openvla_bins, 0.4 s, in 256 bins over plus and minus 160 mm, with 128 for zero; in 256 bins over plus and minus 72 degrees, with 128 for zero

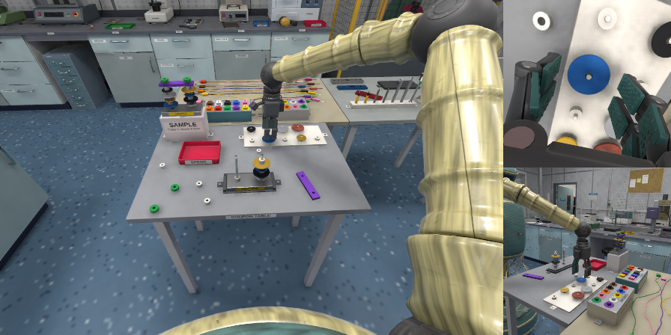R 73 -153 944, 0 73 69, -5 -69 73, 67. Camera 595, 0 -73 -68

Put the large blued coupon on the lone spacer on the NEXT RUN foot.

127 138 140 128 128 128 154
